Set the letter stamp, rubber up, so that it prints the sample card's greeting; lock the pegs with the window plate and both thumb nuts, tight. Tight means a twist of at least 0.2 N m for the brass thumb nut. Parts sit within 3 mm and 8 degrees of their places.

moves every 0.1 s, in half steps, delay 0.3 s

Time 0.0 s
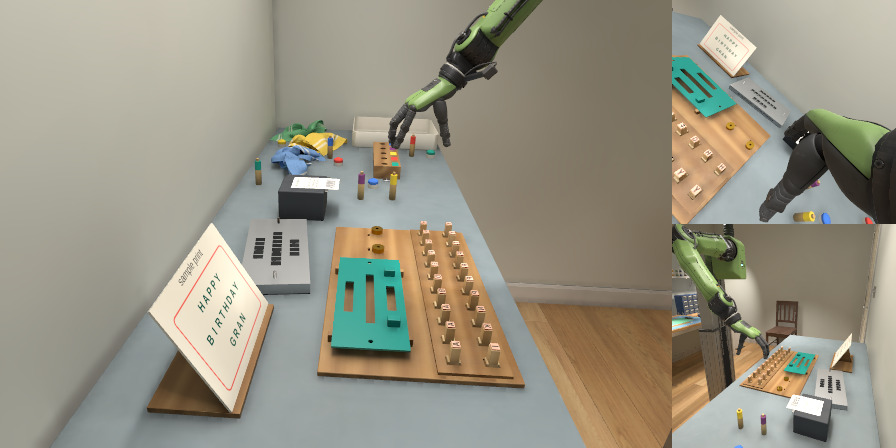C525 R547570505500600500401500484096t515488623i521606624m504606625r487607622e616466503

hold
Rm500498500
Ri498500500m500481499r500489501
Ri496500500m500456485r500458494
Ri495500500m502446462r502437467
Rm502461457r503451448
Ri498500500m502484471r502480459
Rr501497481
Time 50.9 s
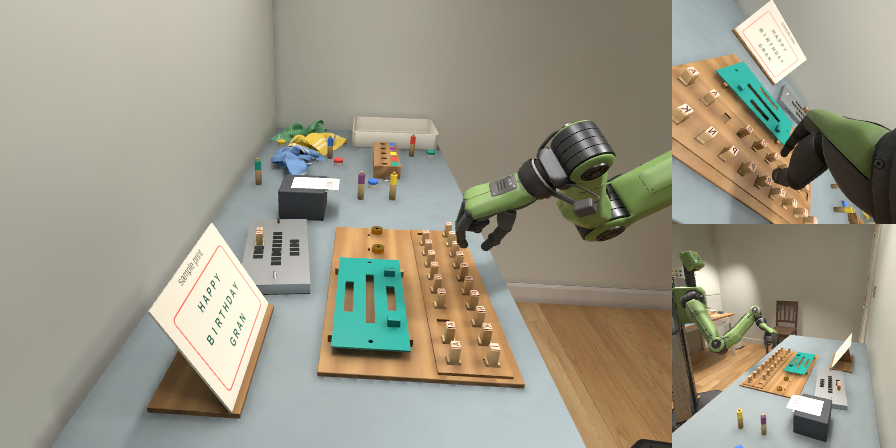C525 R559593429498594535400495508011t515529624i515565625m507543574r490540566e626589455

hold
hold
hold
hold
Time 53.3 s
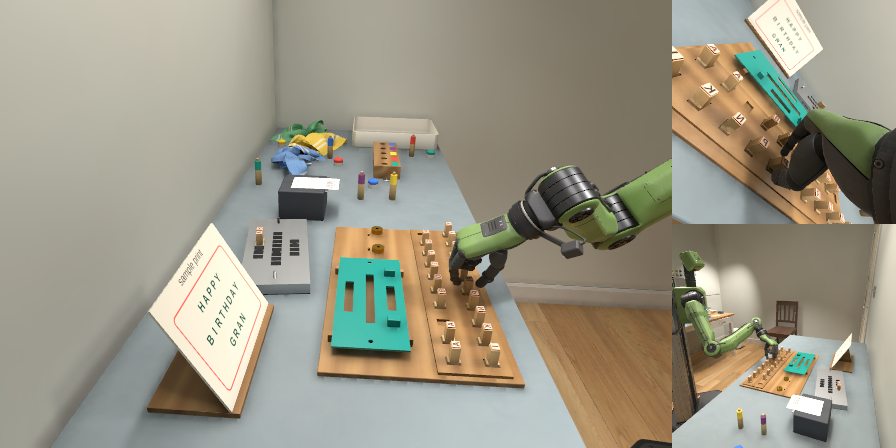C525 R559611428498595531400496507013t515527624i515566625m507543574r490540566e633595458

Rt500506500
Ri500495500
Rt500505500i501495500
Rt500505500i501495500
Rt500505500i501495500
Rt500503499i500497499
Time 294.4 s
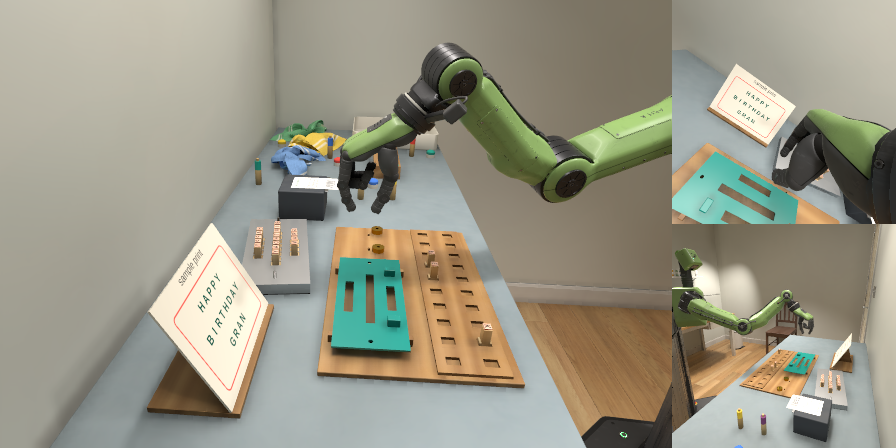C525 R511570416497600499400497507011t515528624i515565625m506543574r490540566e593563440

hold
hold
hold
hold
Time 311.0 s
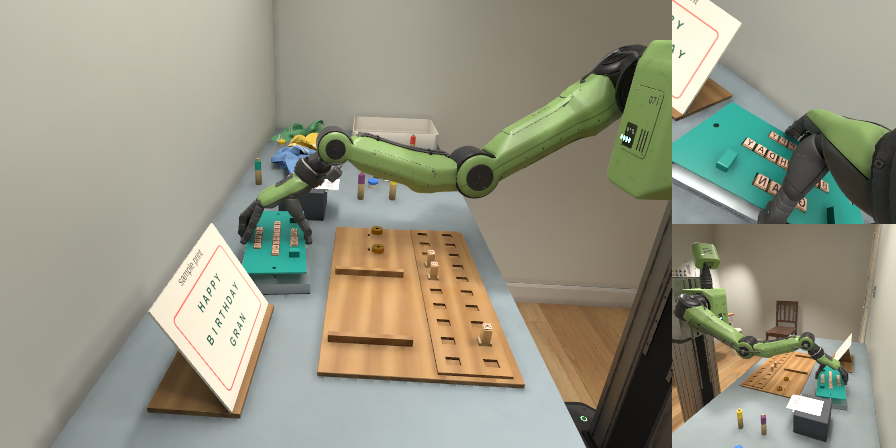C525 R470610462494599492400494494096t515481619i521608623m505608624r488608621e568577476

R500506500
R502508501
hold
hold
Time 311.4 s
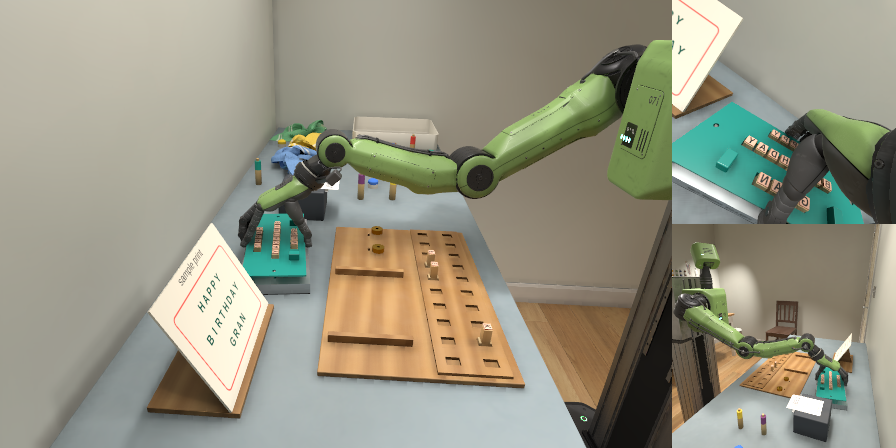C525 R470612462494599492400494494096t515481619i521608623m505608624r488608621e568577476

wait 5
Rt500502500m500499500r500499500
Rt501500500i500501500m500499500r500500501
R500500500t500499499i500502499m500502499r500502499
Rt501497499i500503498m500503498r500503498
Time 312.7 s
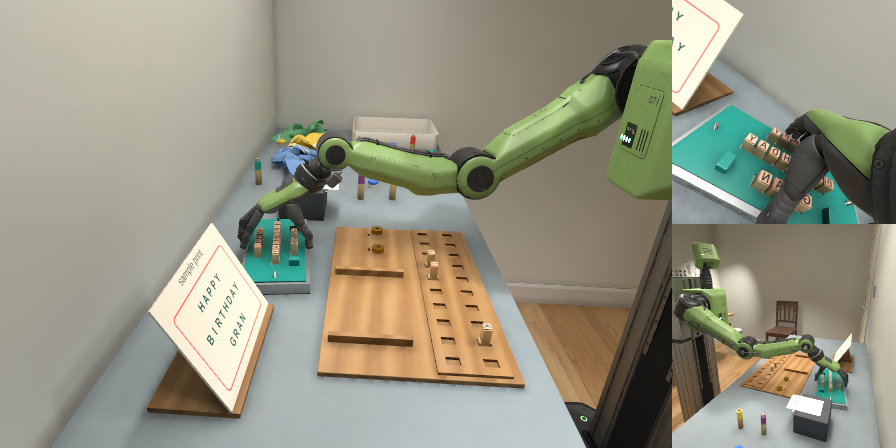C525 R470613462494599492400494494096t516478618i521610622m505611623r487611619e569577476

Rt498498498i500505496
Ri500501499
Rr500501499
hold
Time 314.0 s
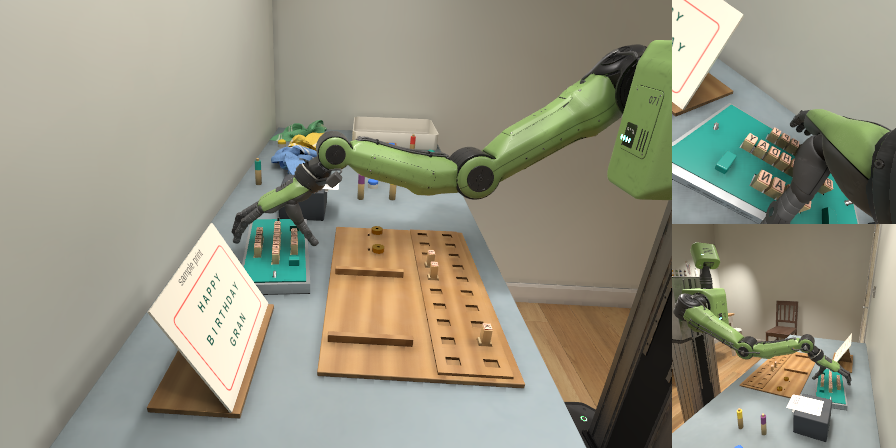C525 R470612463495600492400494494096t515469612i521624612m504624614r487625610e568577476

R534414521501504496500
R553424533501506496500
R567436541502506497500
R577454547504506495500
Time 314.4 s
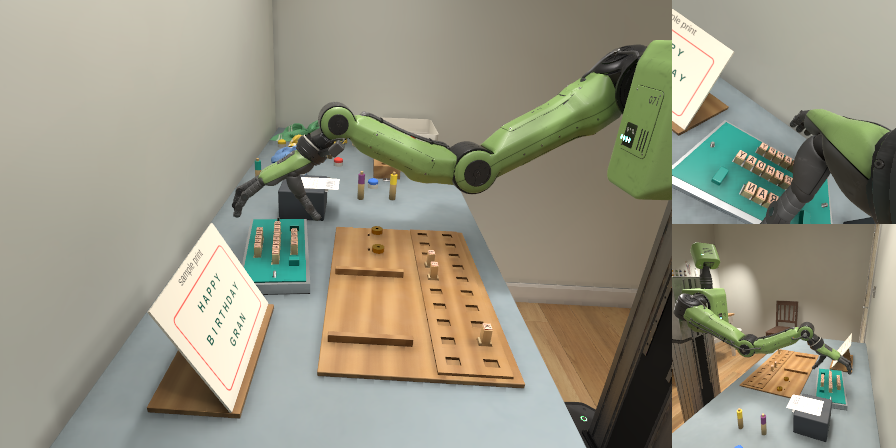C525 R472597464495599491400495495096t515469612i521624612m504624614r487625610e567574476

R583466549506504495500
R585480550506504495500
R583488549508506496500
R577496547509504495500
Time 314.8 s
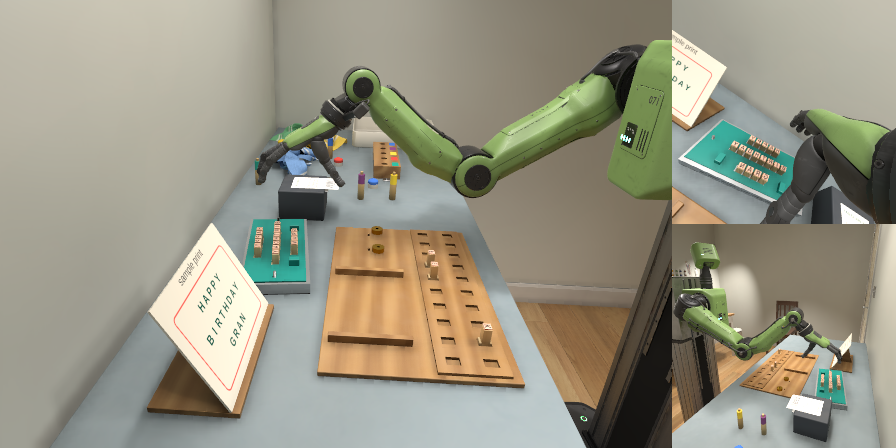C525 R485583472497600492400497500096t515469612i521624612m504624614r487625610e569578480

R565498540509504495500
R539500525
hold
R502502501
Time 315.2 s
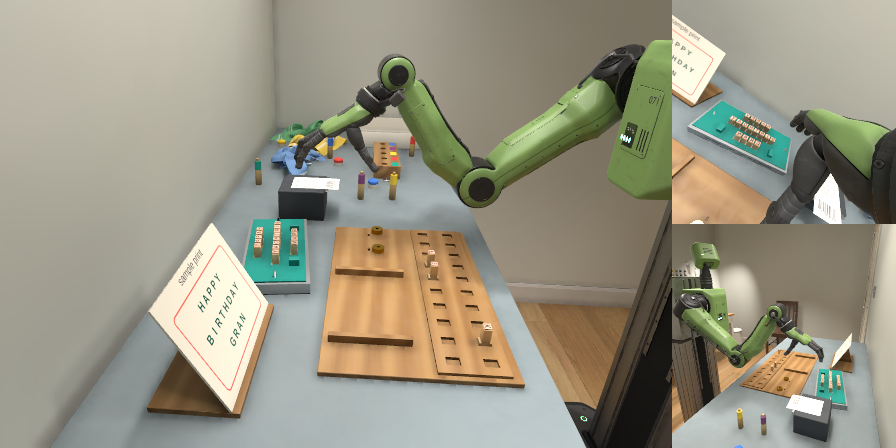C525 R502579482498600498400498503096t515469612i521624612m504624614r487625610e574586485

hold
B499500500
B490500497
B476500492
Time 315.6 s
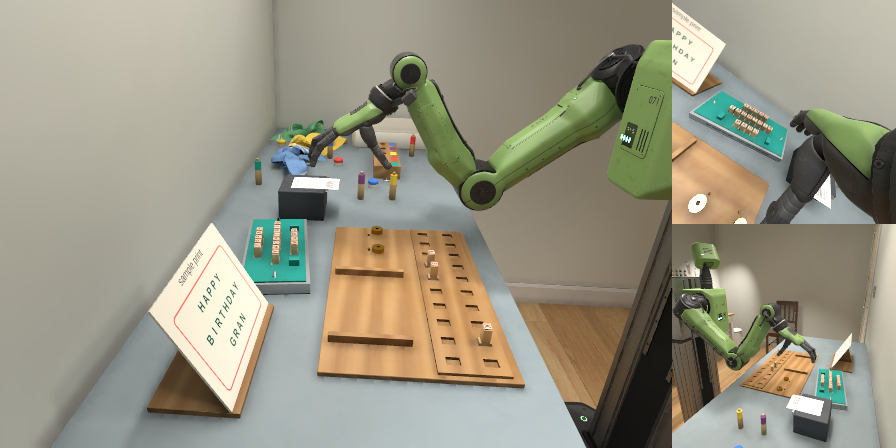C525 R507579485500600500400500504096t515469612i521624612m504624614r487625610e576588487

B465500489
B464500489
B474500492
hold
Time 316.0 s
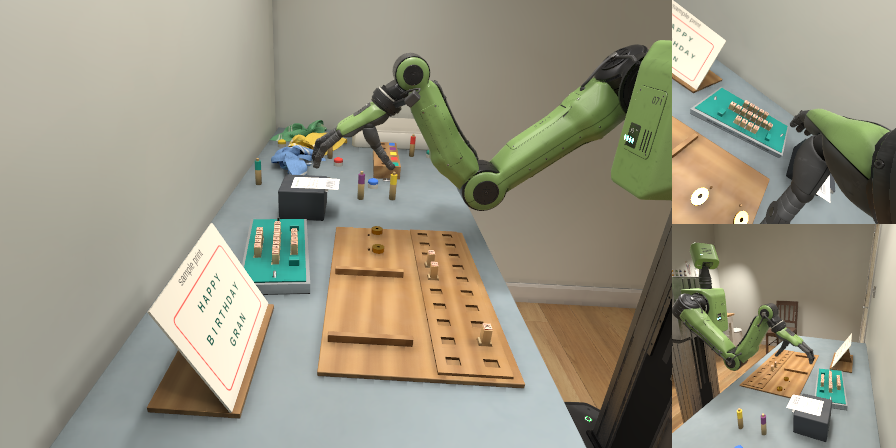C525 R511580487501600500400501505096t515469612i521624612m504624614r487625610e581588488

hold
hold
hold
hold
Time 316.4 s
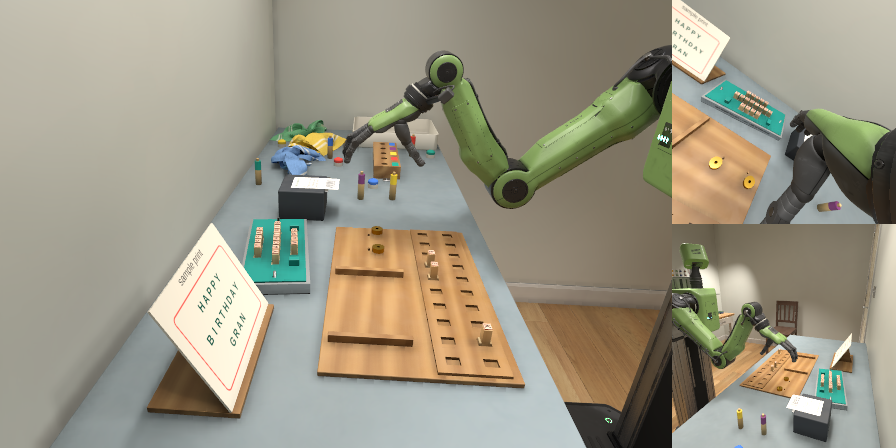C525 R525579490499600500400499507096t515469612i521624612m504624614r487625610e593588490

hold
hold
hold
hold
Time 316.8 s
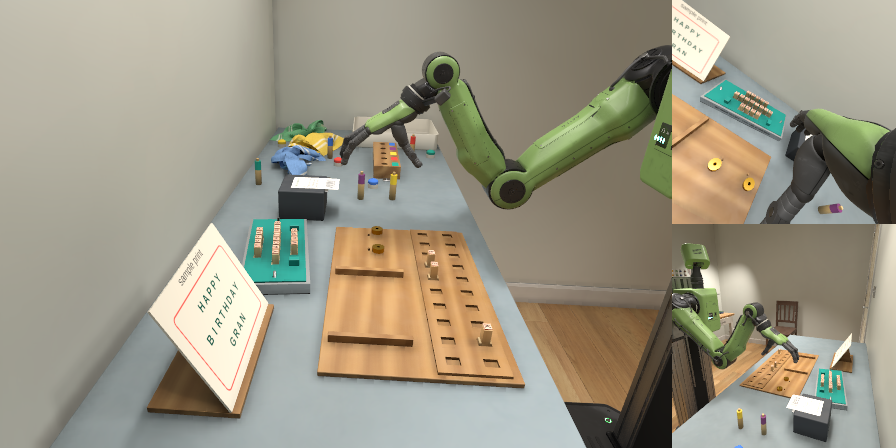C525 R524579490500600500400500507096t515469612i521624612m504624614r487625610e592588489

hold
hold
hold
Rt500501501i500499501m500499500
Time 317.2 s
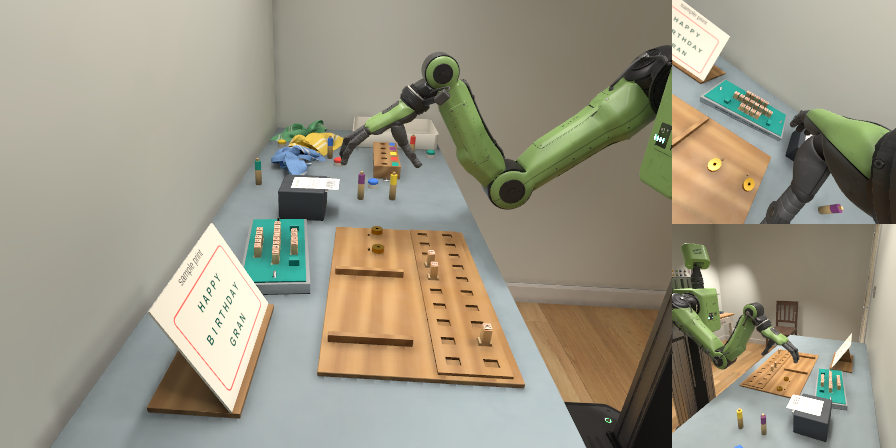C525 R524579490500600500400500507096t515469612i521624612m504624614r487625610e592588489

Rt500504504i498495505m499485503r500491504
Rt502509507i496489509m500445496r500459507
Rt502514508i495485509m501430476r501424482
Rt502514507i496486507m502445462r502431458
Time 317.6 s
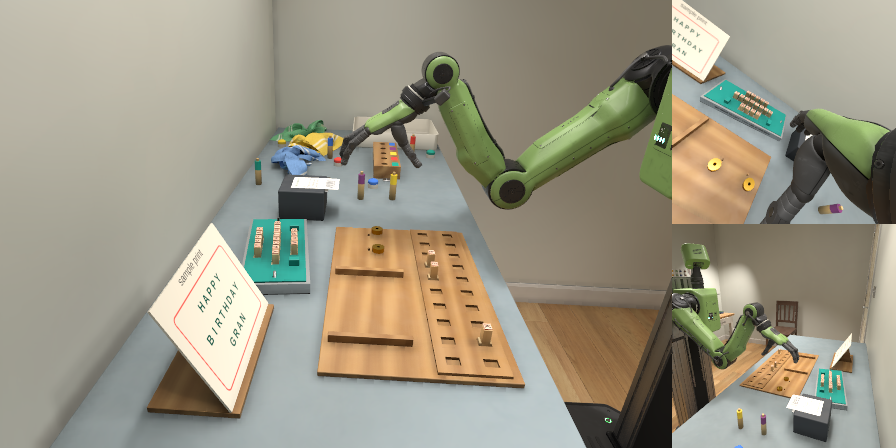C525 R524579490500600500400500507096t515470613i521623613m504623614r487625610e592588489

Rr500464454
Rt499504502r500493476
Rt498501500m500498493r501499491
Rm500499495r501499496
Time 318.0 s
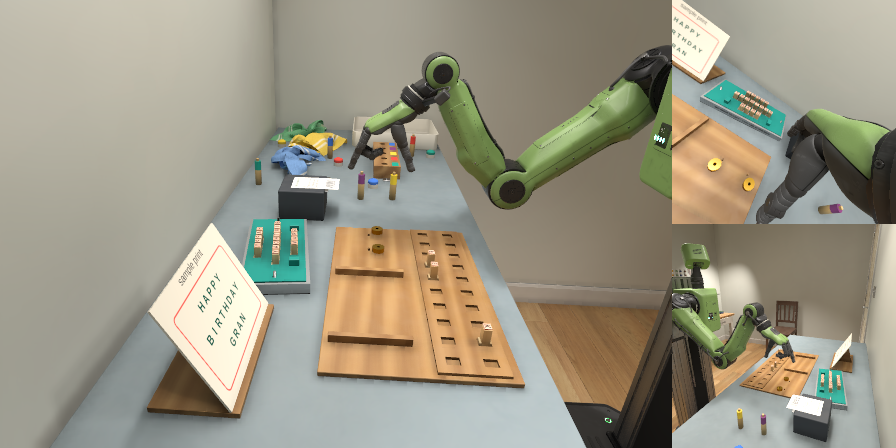C525 R524579490500600500400500507078t517485622i516607623m505548586r488543583e592588489

R500520500t499513502i500492502r501499497
R501554498t499515502i500489502
R501584498t500514501i500486501
R501596498t500507500i500489500
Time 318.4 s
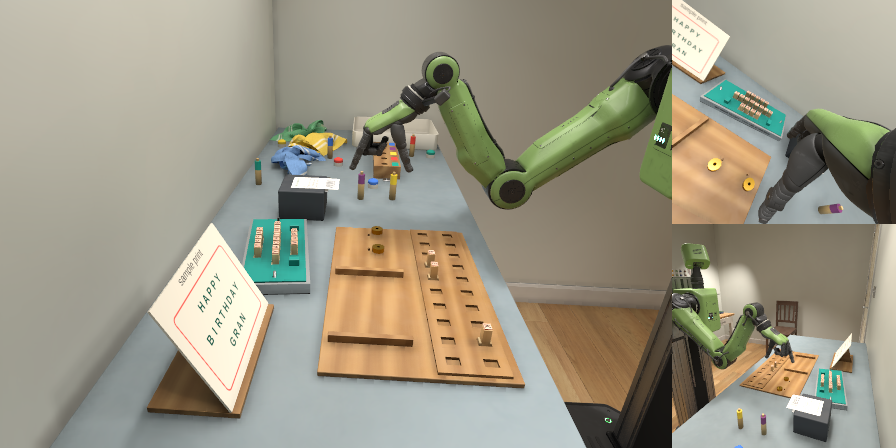C525 R524579490500600500400500507072t516487623i515605624m506544575r490540567e592588489

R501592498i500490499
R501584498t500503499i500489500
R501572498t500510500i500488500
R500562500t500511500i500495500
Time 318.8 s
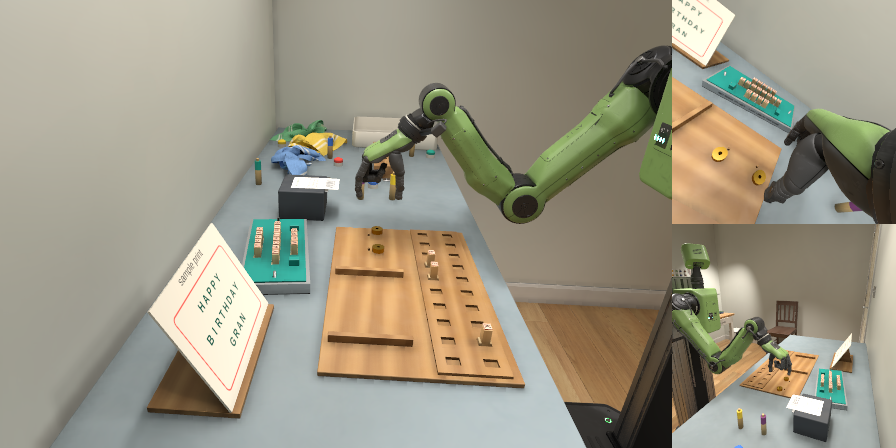C525 R524597489500600500400500507047t515504625i515588626m506544575r490540566e600596489

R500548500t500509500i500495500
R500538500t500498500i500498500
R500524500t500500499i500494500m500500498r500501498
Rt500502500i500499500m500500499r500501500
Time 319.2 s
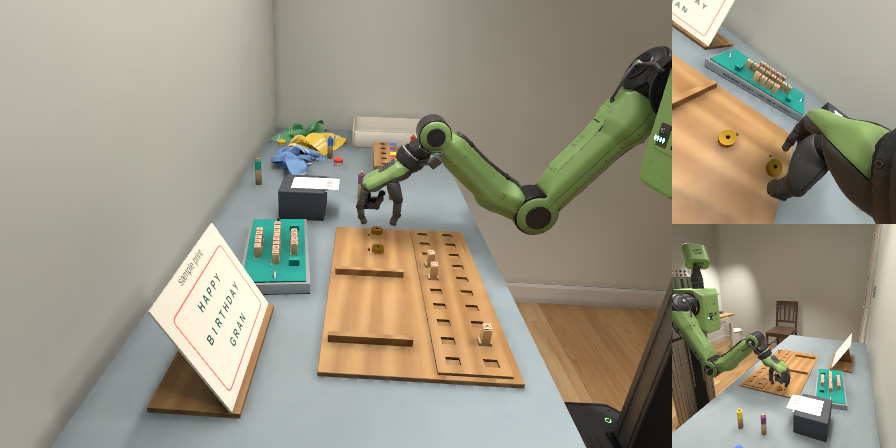C525 R524611489500600500400500507032t515514625i515577625m506544575r490540566e608602488

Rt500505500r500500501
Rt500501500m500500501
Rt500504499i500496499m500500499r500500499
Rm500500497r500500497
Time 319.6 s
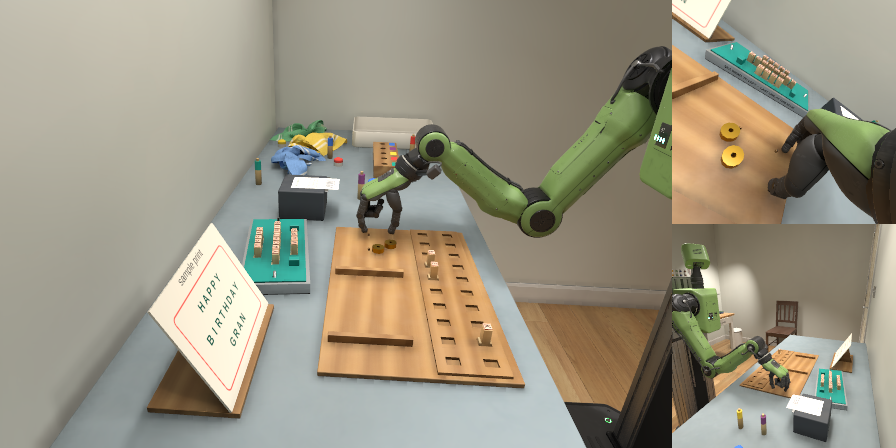C525 R524615489500600500400500507028t515515624i515573625m506544573r490541565e611604488

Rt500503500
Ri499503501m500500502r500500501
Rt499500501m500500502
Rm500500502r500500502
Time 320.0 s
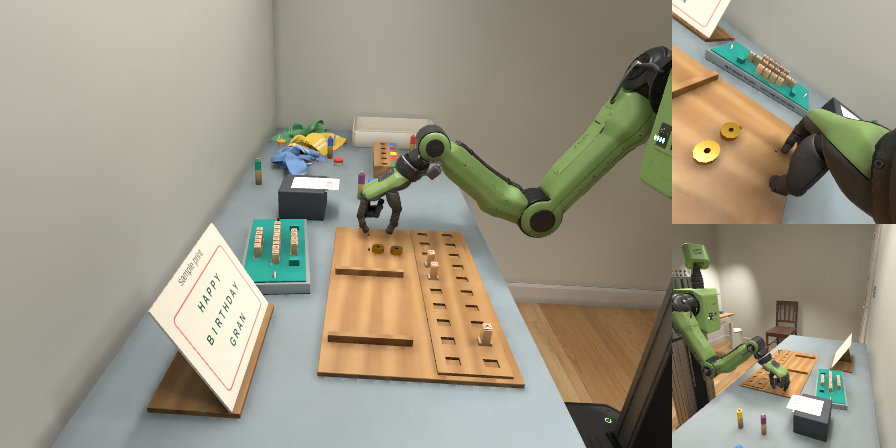C525 R524616489500600500400500507023t515519624i516570625m506544572r490540564e611604488

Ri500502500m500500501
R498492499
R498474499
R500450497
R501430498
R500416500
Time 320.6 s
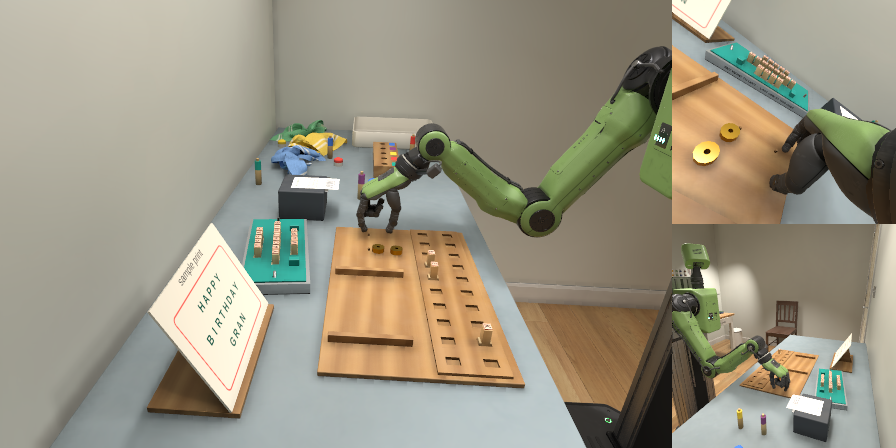C525 R524614489500600500400500507024t515520625i515574625m506543574r490540566e611603488

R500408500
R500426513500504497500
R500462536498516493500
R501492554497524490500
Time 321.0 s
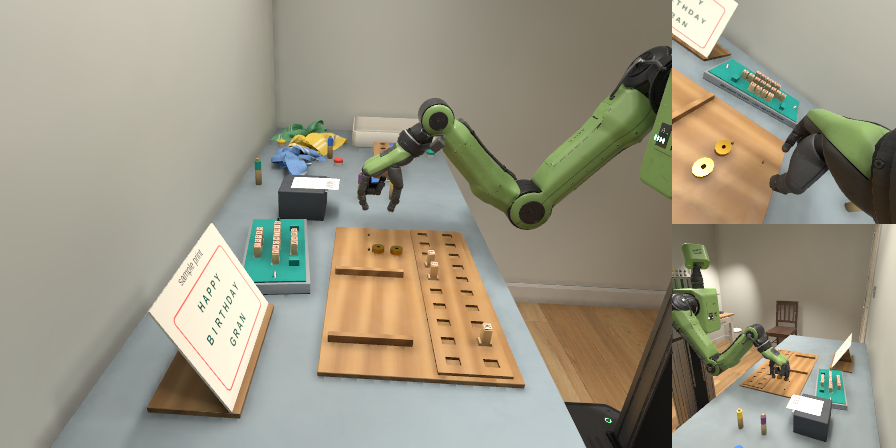C525 R524599489500600500400500507025t515520625i515575625m506543574r490540566e604599489

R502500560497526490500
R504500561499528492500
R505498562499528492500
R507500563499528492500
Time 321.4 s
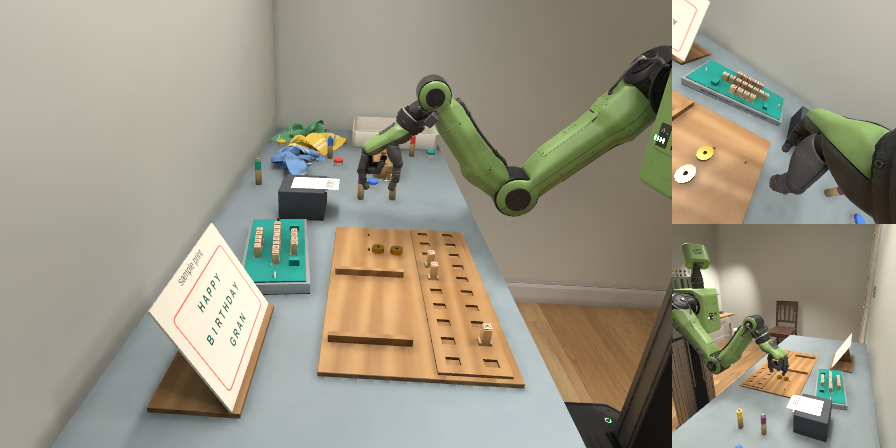C525 R524592497504600499402505519025t515520625i515575625m506543574r490540566e598593493

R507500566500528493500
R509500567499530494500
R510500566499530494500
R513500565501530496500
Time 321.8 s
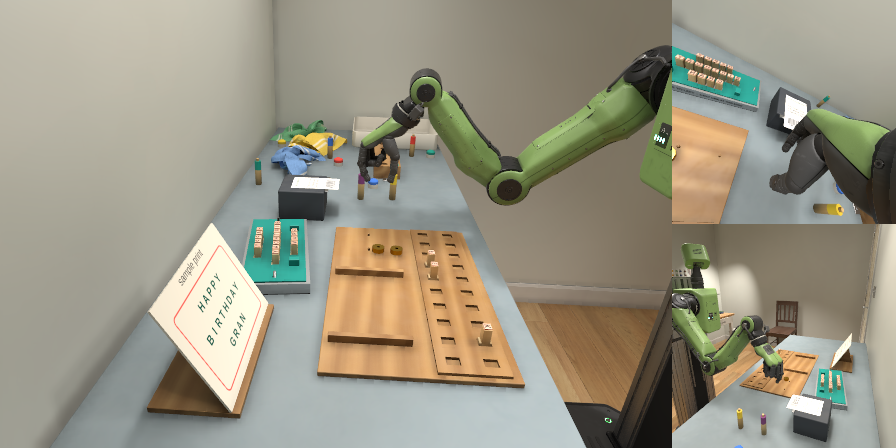C525 R525592510510599496409511539025t515520625i515575625m506543574r490540566e597590502

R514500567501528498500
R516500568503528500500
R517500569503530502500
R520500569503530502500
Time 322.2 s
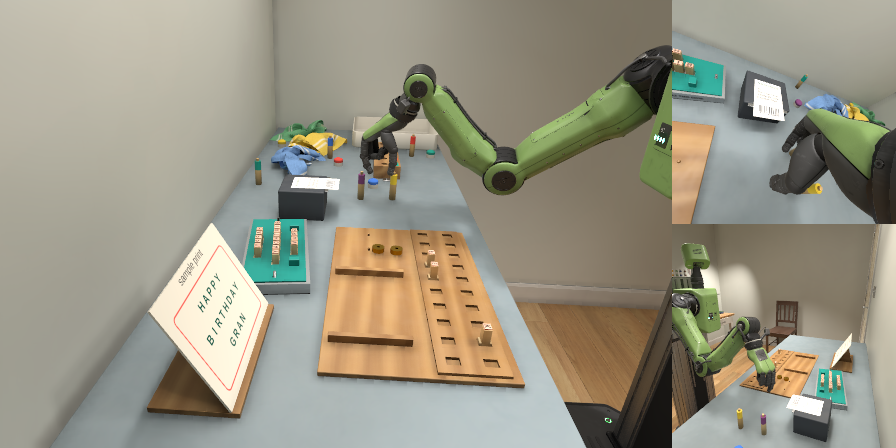C525 R528592524512599493420514558025t515520625i515575625m506543574r490540566e598588511

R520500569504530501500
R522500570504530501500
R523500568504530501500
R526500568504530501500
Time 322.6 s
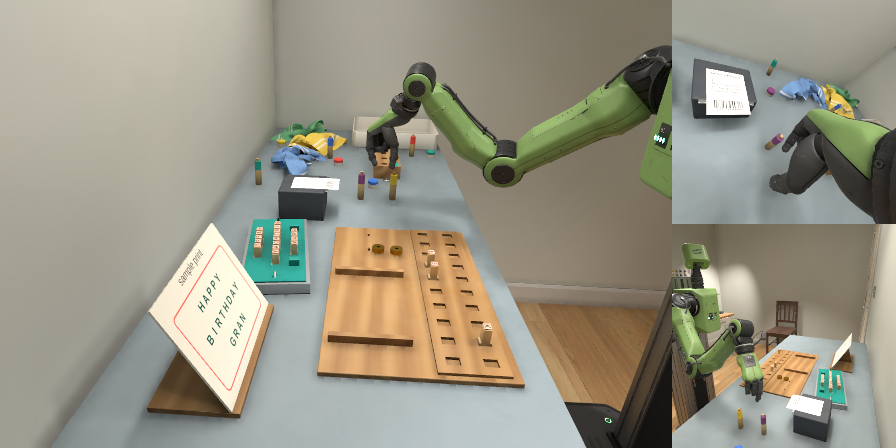C525 R531592538510599493434512574025t515520625i515575625m506543574r490540566e601586520

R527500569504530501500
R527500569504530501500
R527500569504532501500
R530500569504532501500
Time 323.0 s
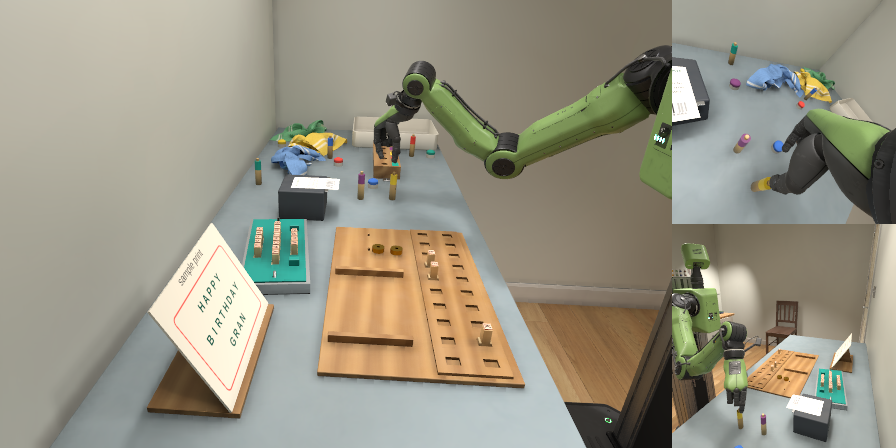C525 R536592552507600493452509587025t515520625i515575625m506543574r490540566e604584528

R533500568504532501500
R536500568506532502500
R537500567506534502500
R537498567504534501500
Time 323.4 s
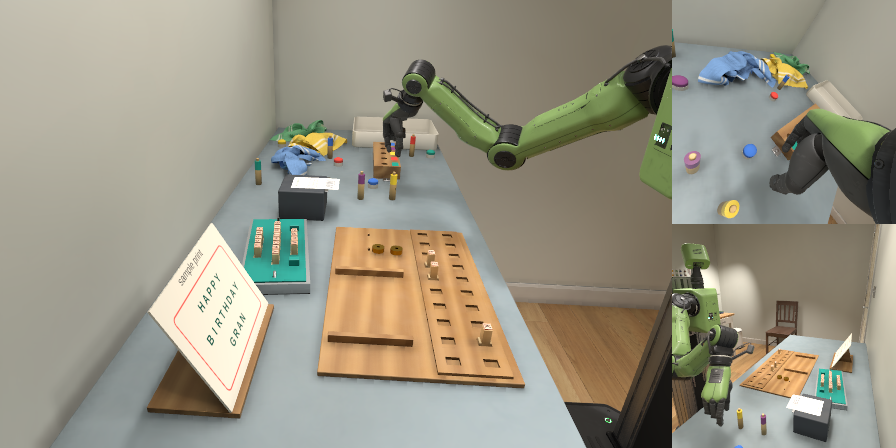C525 R541592567505600494473507596025t515520625i515575625m506543574r490540566e608580536

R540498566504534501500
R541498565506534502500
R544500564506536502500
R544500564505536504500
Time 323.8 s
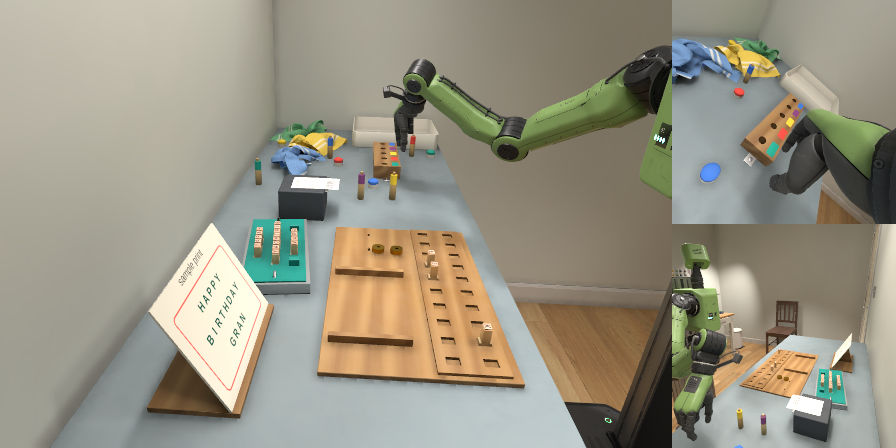C525 R549592581503600496497504600025t515520625i515575625m506543574r490540566e613577542

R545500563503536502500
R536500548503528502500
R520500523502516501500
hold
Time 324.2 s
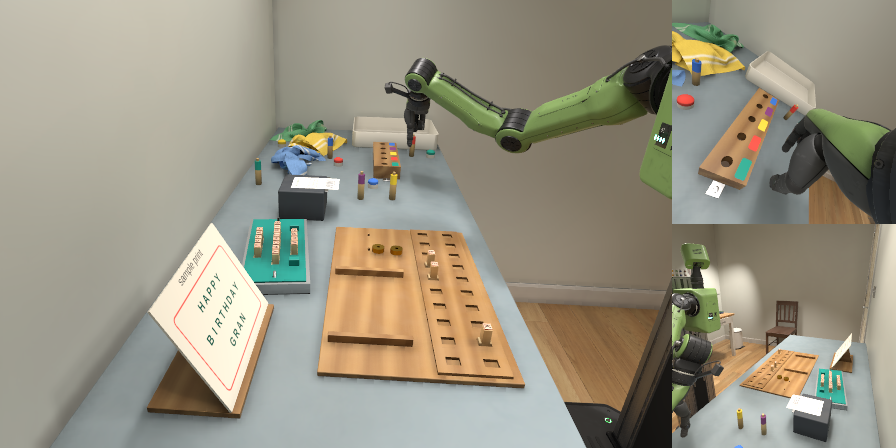C525 R558592595500600499523501597025t515520625i515575625m506543574r490540566e617573548

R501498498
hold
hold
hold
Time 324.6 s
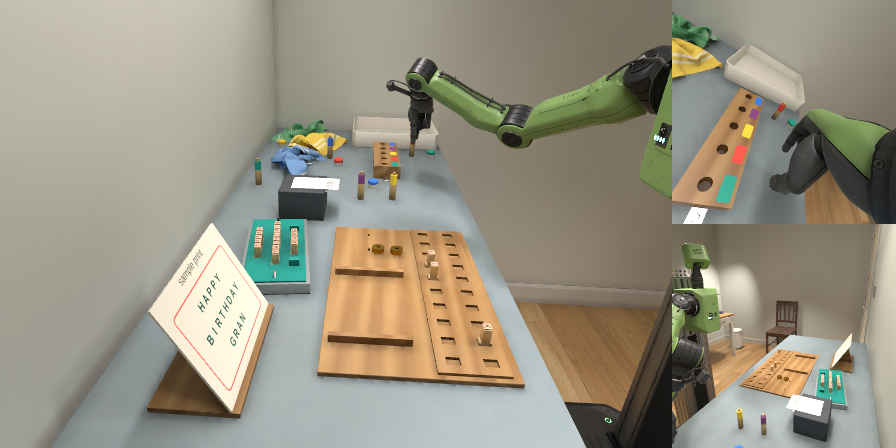C525 R561592600499600500533500594025t515520625i515575625m506543574r490540566e618571550

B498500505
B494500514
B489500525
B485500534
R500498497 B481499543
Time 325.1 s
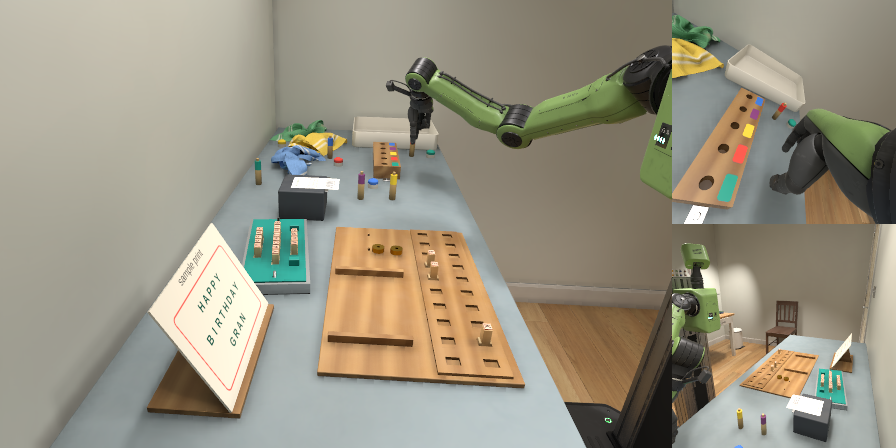C525 R560592599499600500532500595025t515520625i515575625m506543574r490540566e618571550

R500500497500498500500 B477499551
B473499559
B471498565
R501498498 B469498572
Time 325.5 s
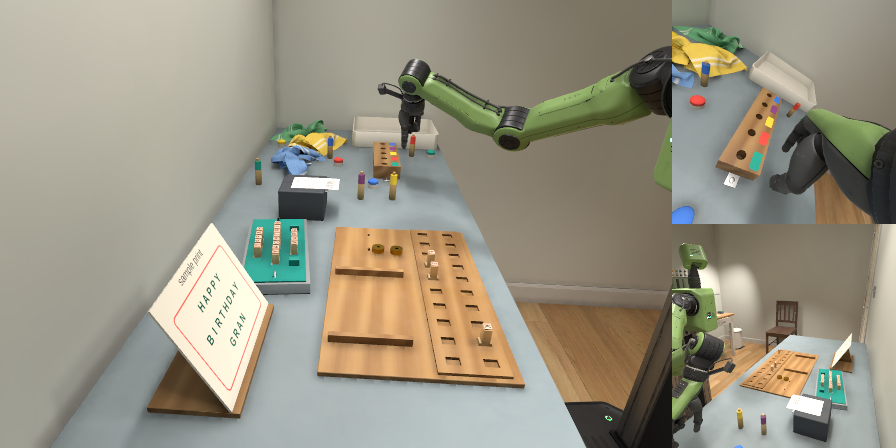C525 R550592585499600500521500598025t515520625i515575625m506543574r490540566e613571544

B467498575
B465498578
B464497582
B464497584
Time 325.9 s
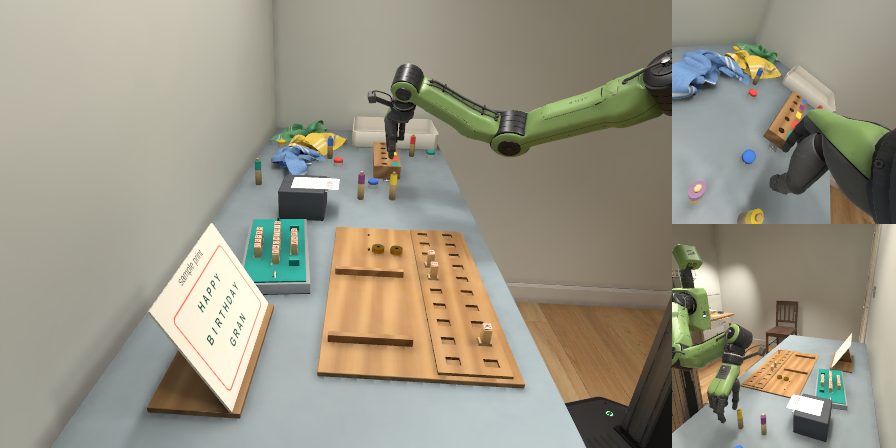C525 R537592558499600500501500600025t515520625i515575625m506543574r490540566e607571532

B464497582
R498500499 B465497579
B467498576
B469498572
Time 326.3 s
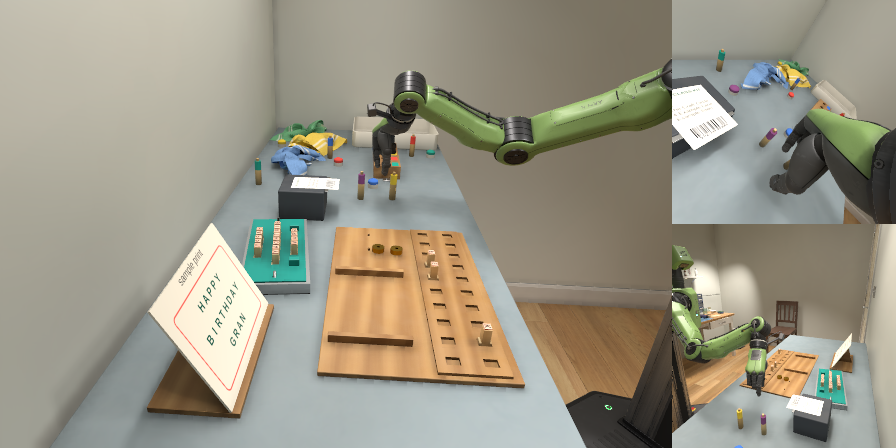C525 R528592523499600500476500597025t515520625i515575625m506543574r490540566e602571515

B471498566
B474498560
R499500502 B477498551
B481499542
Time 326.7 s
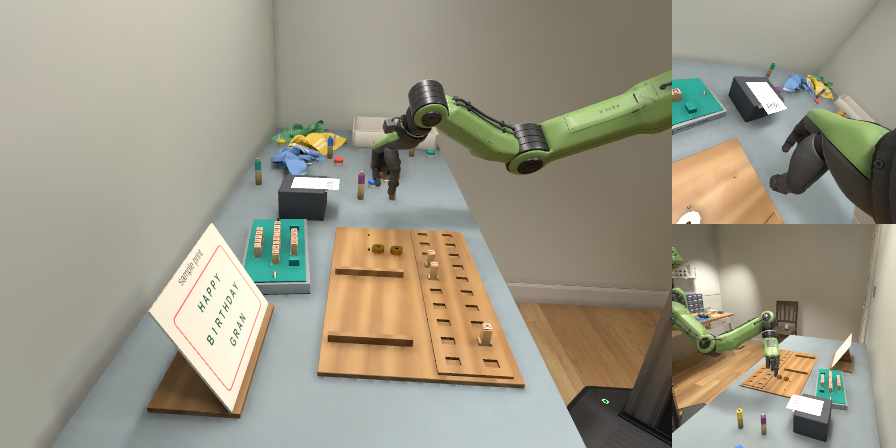C525 R527592491499600500456500590025t515520625i515575625m506543574r490540566e602571498

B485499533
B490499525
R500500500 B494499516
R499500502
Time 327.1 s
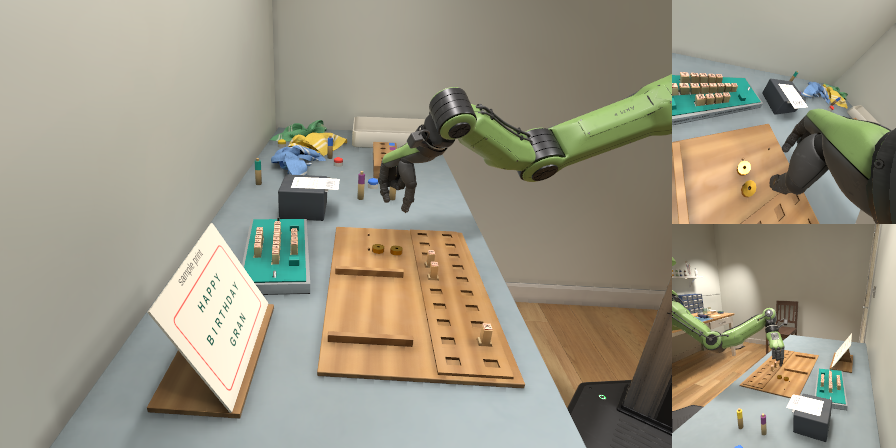C525 R531592470499600500443500582025t515520625i515575625m506543574r490540566e604571487

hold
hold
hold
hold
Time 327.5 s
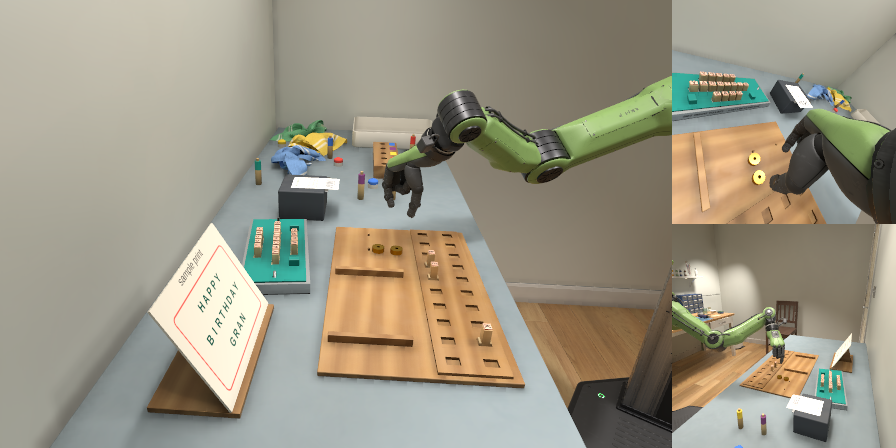C525 R532592466499600500441500580025t515520625i515575625m506543574r490540566e605571484

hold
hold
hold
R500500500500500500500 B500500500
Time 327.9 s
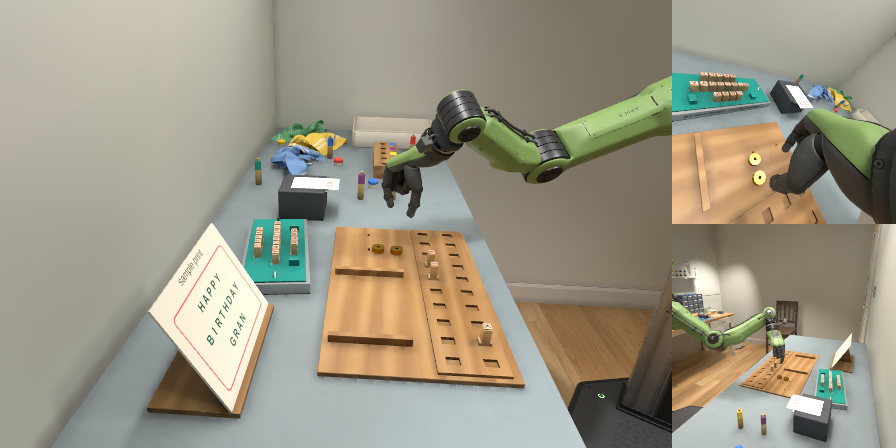C525 R532592465499600500440500580025t515520625i515575625m506543574r490540566e605571484

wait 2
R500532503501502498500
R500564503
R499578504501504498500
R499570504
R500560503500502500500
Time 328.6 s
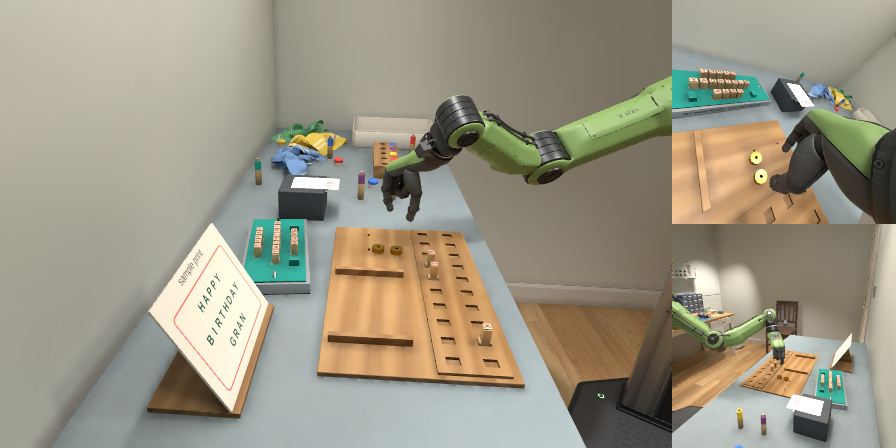C525 R532596466500600500441500581025t515520625i515575625m506543574r490540566e605571484

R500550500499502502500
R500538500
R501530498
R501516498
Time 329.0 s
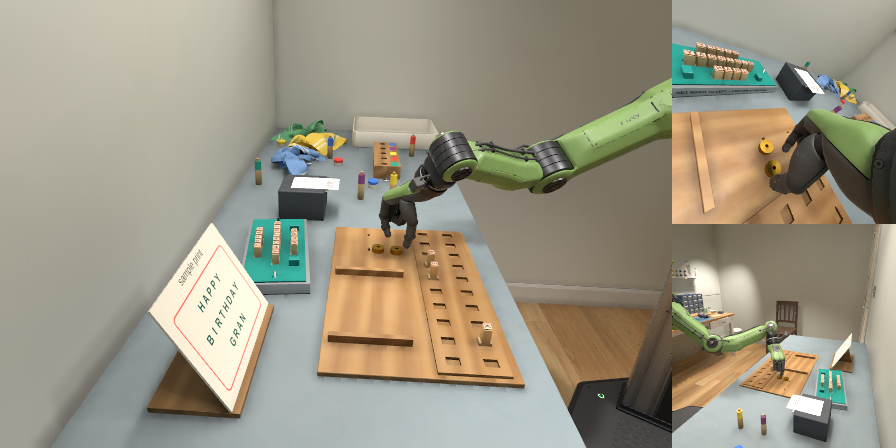C525 R532610466501600501443500582025t515520625i515575625m506543574r490540566e608576484

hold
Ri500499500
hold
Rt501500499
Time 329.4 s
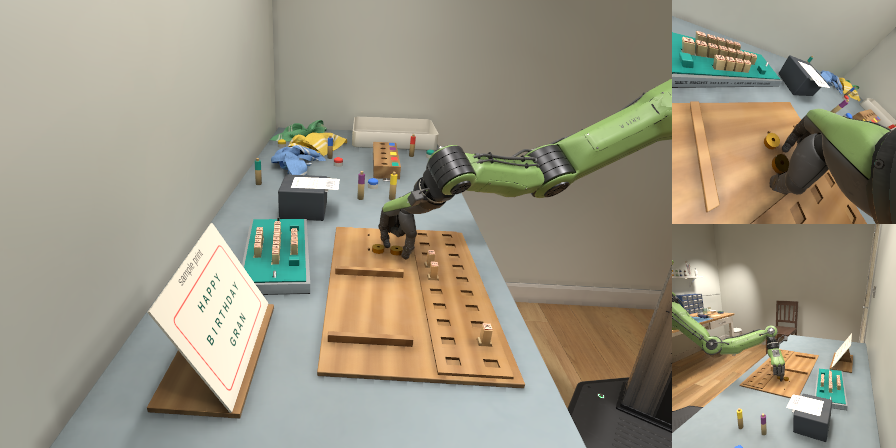C525 R532615466500600500443500582025t515520625i515575625m506543574r490540566e610578484

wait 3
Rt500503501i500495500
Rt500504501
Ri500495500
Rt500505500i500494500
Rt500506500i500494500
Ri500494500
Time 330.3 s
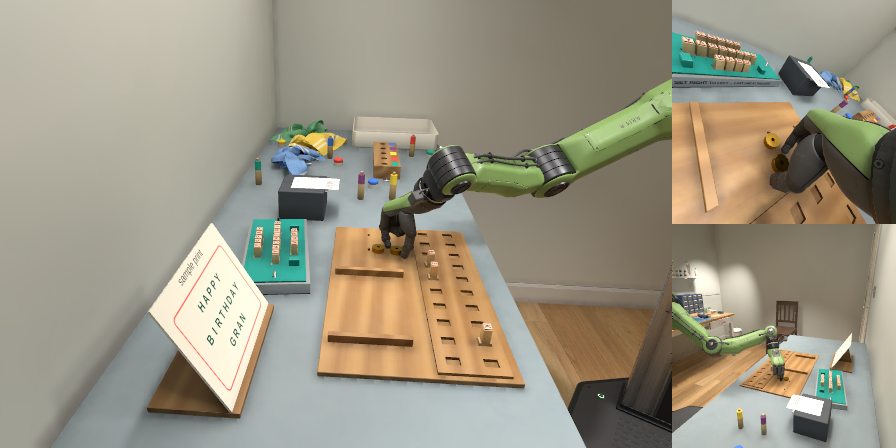C525 R532615466500600500443500582020t516523625i515571626m506543574r490540566e610579484

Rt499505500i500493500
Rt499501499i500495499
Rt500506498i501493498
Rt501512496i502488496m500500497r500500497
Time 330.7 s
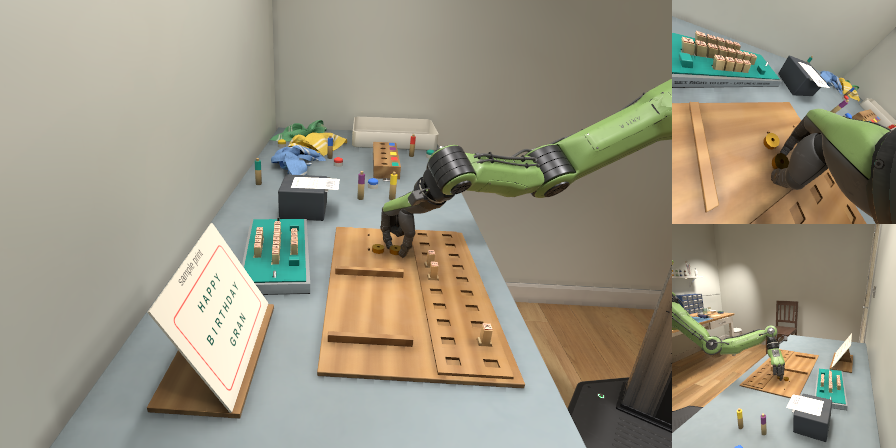C525 R532615466500600500443500582012t515528625i515566626m506543574r490540566e610579484

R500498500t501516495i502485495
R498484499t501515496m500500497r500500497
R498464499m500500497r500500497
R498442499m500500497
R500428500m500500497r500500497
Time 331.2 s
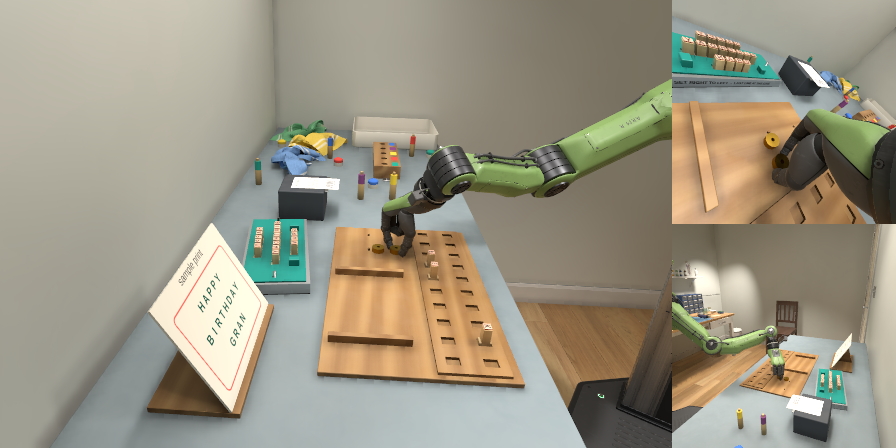C525 R532615466500600500443500582010t515529624i515564625m506543572r490540563e610579484

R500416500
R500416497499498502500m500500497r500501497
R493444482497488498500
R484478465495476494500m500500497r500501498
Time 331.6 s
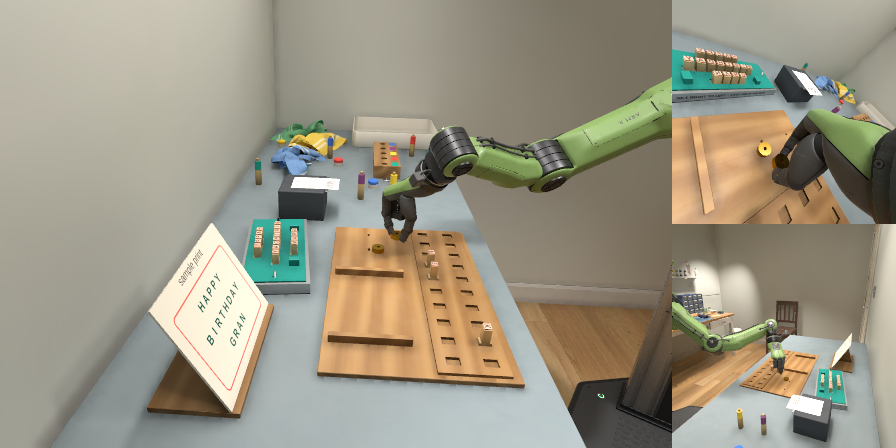C525 R532605466500600500443500582010t515529624i515564625m506544568r490540560e607575484

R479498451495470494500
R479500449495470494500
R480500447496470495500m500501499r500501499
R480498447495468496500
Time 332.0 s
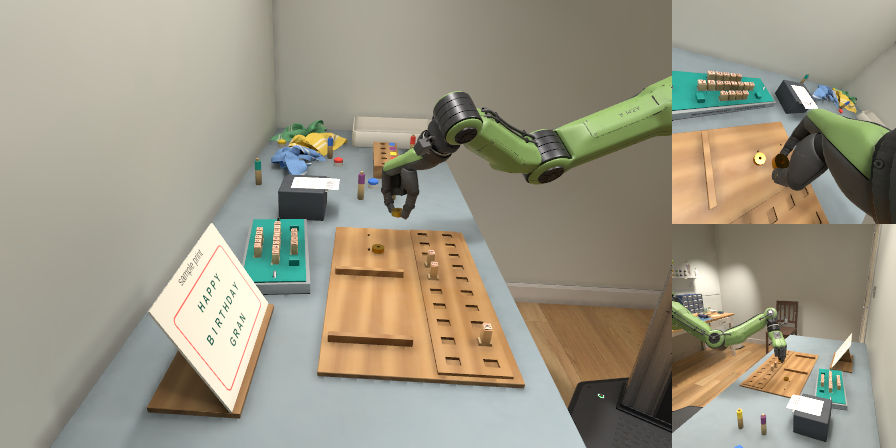C525 R530593463502600498436503577010t515529624i515564625m506544565r490542557e604570481

R482500445497468498500
R483500444497468500500
R484500442497470500500
R484498442497470500500
